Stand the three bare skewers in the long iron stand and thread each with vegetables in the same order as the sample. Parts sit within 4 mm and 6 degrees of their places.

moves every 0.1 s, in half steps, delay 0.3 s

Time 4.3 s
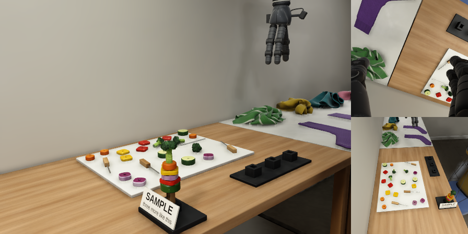C512 R593512542500600499447499415152t500408677i515590678m485590678e698406514

R501496496
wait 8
R500498497t500501500i500499500m500499500
R495500493500498500500t500509500i500491500m500491500e493496499
R489504489500494500500t500512500i500488500m500488500e487488494
R482508484500488500500t500511500i500489500m500489500e481490498
R481510482500482500500t500509499i500490499m500490499
R481514482500478500500t500507500i500489500m500489500
R481514482499472502500t500506500i500489500m500489500
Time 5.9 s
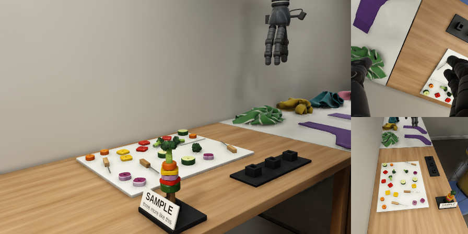C512 R592513541500600499449499414143t500416677i515582679m485582679e696404513

R481514482499468502500t500506500i500489500m500489500
R482514481499470502500t500507500i500489500m500489500
R480516480499470502500t500507500i500489500m500489500
R481516482497468500500t500508500i500489500m500489500
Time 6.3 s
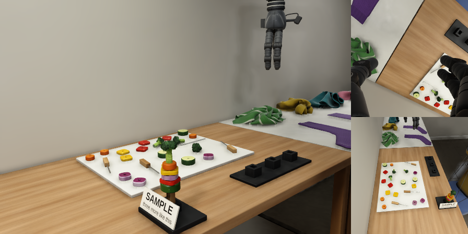C512 R587517538501600499465499406120t500426677i515569678m485569678e691402513

R481516482497468500500t500508500i500489500m500489500
R481518482499470502500t500509499i500488496m500488496
R481516482499470502500t500509499i500488491m500488491
R481516482499468502500t500509500i500488486m500488486
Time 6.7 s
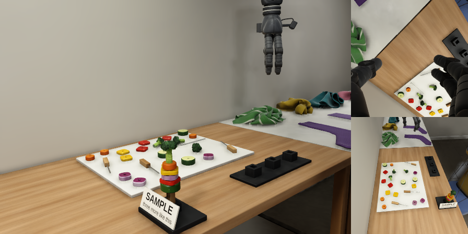C512 R583521534501600497489497401099t500434677i515556678m485556678e686401514

R481516482499468502500t500509500i500488485m500488485
R481516482499470502500t500512493i500489490m500489490
R481518482499470502500t500512488i500490495m500490495
R481518482499470502500t500512485
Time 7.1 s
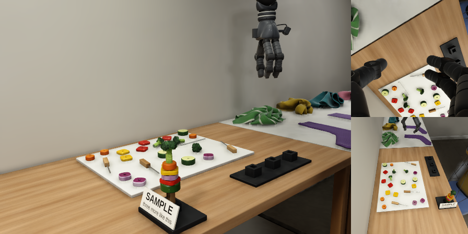C512 R578526531501600496513496401072t500445676i515540670m485540670e680401514

R481518482499468502500t500512488i500495500m500495500
R481518482498468503500t500509493i500495500m500495500e476512511
R481518482498470503500t500507497e481524521
R481518482499470502500t500505499e480522520
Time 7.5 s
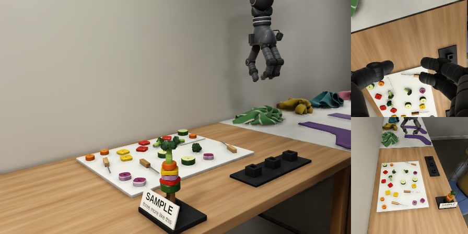C512 R574530528502600495536495407045t500460666i515528660m485528660e674400515

R481518482499468502500t500505500e474514513
R480518480496468502500e478524518
R479518481498470503500t500506499i500497499m500497499e485534526
R482520484499470502500t500501500i500499500m500499500e480528522
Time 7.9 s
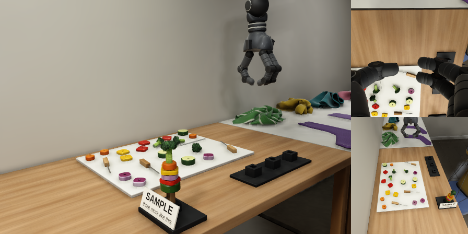C512 R569535524502600494558494418030t500470658i515523660m485523660e669402517

R481520482499468502500t500504498i500496498m500496498e473514512
R479520481498468503500t500500501i500501501m500501501e471510508
R479520481498470503500e478522515
R481518482498470503500i500502501m500502501e481536524
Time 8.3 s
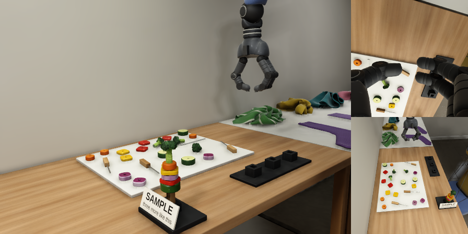C512 R565540521502600493576494435023t500476658i515521660m485521660e664406520

R482520484498470503500e480530520
R480520484498470503500e473514509
R479520481498468503500e469512506
R479520481498468503500e473524515
